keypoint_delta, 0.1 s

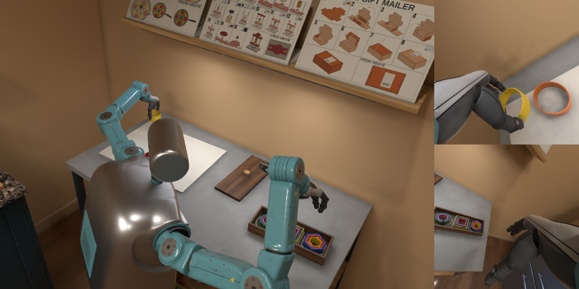R 281 721 741, 0 100 0, 89 0 45, 96, tips 15 -12 123, 21 106 124, 4 106 125. L -288 1004 1747, 1 100 0, -33 0 -94, 46, tips 15 -5 124, 15 -88 125, 6 -44 64. Base. Camera 1110, 3 56 83, 100 -6 0

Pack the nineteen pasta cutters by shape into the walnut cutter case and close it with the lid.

R500500500 L541492467501499514495500485t501489500i501509500m500500499 B500500500
